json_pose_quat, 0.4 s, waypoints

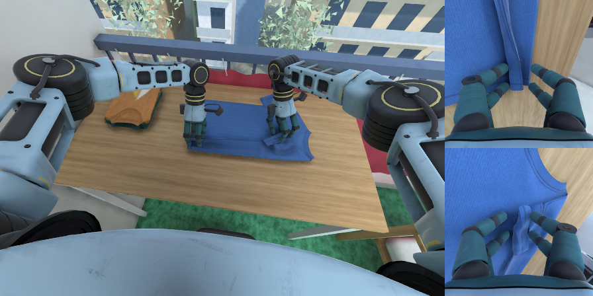R 514 -150 30, -35 -22 -91, -77 -49 42, 35, tips 18 -26 131, 19 25 131, -19 25 131, -19 -25 131. L 445 150 29, -46 0 -89, -89 0 46, 34, tips 19 26 131, 19 -24 131, -19 -25 131, -19 25 131. Base. Head 8 60. Camera 121 10 561, 49 7 -87, 14 -99 0
{"right": {"position": [0.514, -0.150, 0.030], "rotation": [0.187, 0.856, -0.472, -0.103], "gripper": 0.035, "thumb": [0.018, -0.026, 0.131], "index": [0.019, 0.025, 0.131], "middle": [-0.019, 0.025, 0.131], "ring": [-0.019, -0.025, 0.131]}, "left": {"position": [0.445, 0.150, 0.029], "rotation": [0.168, 0.688, -0.686, -0.165], "gripper": 0.034, "thumb": [0.019, 0.026, 0.131], "index": [0.019, -0.024, 0.131], "middle": [-0.019, -0.025, 0.131], "ring": [-0.019, 0.025, 0.131]}, "base": [0.000, 0.000, 0.000], "head": [0.141, 1.048]}

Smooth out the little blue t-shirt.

{"right": {"position": [0.533, -0.144, 0.082], "rotation": [0.047, 0.842, -0.537, -0.029], "gripper": 0.036, "index": [0.019, 0.026, 0.131], "middle": [-0.019, 0.026, 0.131]}, "left": {"position": [0.471, 0.150, 0.083], "rotation": [0.052, 0.706, -0.704, -0.049], "gripper": 0.035, "index": [0.019, -0.026, 0.131], "ring": [-0.019, 0.026, 0.131]}}
